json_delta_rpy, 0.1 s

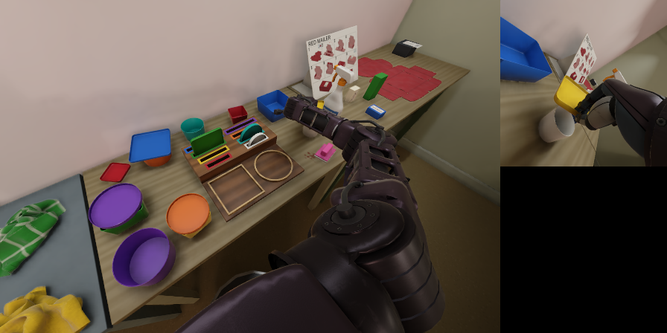R 491 -616 142, -1 -46 -89, 45 -80 40, 0, tips 12 32 104, 20 42 106, 6 44 105, -9 35 47, -18 35 43. Base. Head -36 53. Camera 111 -47 628, 48 -35 -80, -59 -81 0

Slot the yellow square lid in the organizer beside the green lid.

{"arm": {"position": {"x": 4.1, "y": 6.5, "z": 12.7}, "rotation": {"roll": -1.4, "pitch": 4.2, "yaw": 4.7}}}
